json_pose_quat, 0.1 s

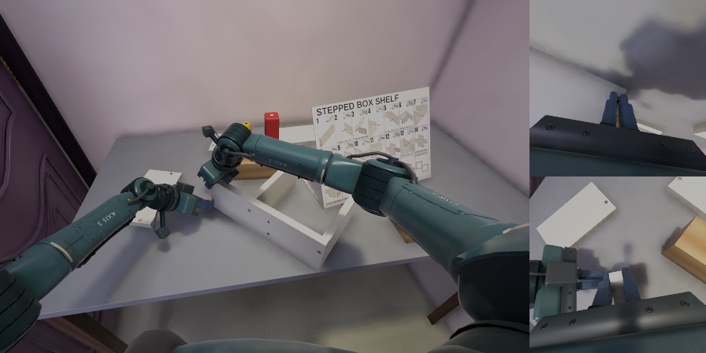R 634 -84 101, 43 26 -86, 52 -85 0, 18. L 617 -57 36, 23 -69 -69, 83 51 -23, 6. Base. Head -22 42. Camera 107 -31 579, 69 -28 -67, -37 -93 0
{"right": {"position": [0.634, -0.084, 0.101], "rotation": [0.071, -0.929, -0.261, -0.254], "gripper": 0.018}, "left": {"position": [0.617, -0.057, 0.036], "rotation": [0.280, 0.410, 0.823, -0.277], "gripper": 0.006}, "base": [0.000, 0.000, 0.000], "head": [-0.382, 0.733]}

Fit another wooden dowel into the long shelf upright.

{"right": {"position": [0.634, -0.085, 0.101], "rotation": [0.065, -0.927, -0.267, -0.254], "gripper": 0.000}, "left": {"position": [0.616, -0.056, 0.036], "rotation": [0.280, 0.411, 0.823, -0.277], "gripper": 0.000}}
